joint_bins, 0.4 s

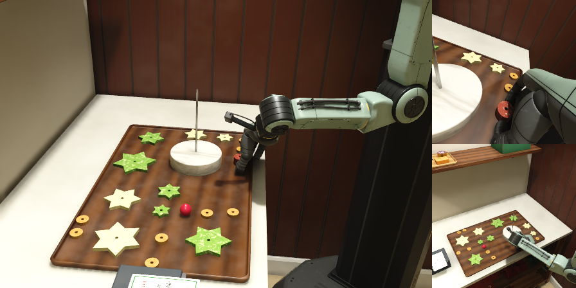R joints 26 -7 104 -41 -100 119, 322 -286 7, 16 -24 -96, -83 -56 0, 23, tips 22 27 129, 22 86 131, 8 53 90, -13 48 80. Torso joints 735. Base. Camera 1125 385 624, -64 -61 -47, -70 71 4

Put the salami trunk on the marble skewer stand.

128 128 128 128 128 128 34 128 129 128 129 123 128 128 128 128 128 128 128 128 128 128 128
